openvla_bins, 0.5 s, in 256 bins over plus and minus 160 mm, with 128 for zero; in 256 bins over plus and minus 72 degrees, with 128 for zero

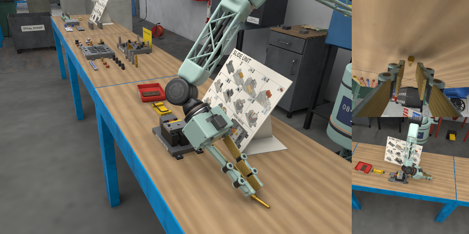R 208 190 794, 56 79 -26, 73 -31 61, 27. Camera 580, 1 -88 -47

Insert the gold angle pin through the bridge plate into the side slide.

130 137 130 128 128 128 39
